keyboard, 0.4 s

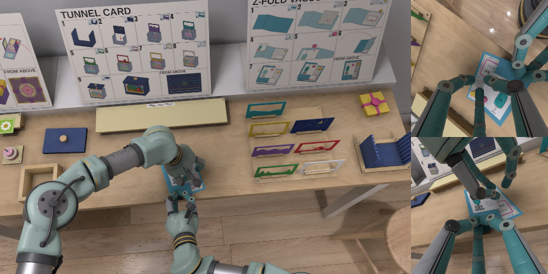R -83 1049 260, -18 42 89, 68 71 -19, 0, tips 0 -5 146, 6 4 145, -10 2 148. L -41 1033 331, 29 96 4, -34 15 -93, 19, tips 0 17 147, 15 -9 147, -15 -9 147. Base. Camera 1081, 0 92 39, 100 0 0

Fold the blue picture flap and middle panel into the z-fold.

R> z11
